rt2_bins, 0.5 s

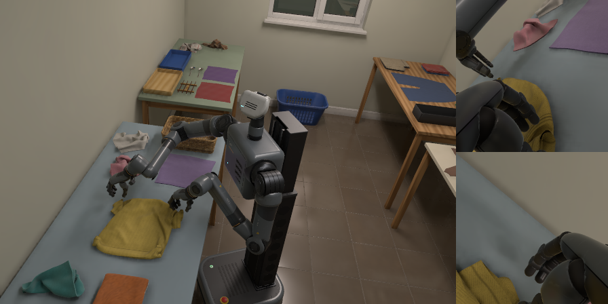R 630 -203 865, -1 -1 -100, 89 -45 0, 34, tips 17 23 123, 26 73 124, 6 75 125, -15 75 121. L 359 -26 878, 0 0 -100, -64 77 0, 35, tips 17 -22 123, 26 -72 125, 6 -73 124, -15 -74 121. Base. Camera 692 1213 2098, -33 -75 -57, -94 34 9

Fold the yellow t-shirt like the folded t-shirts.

0 126 127 102 128 129 121 151 128 120 129 128 132 129 128 131 128 128 128 128 126 124 101 128 128 132 156 128 132 129 128 125 128 128 127 129 128 128 128 128 128 128
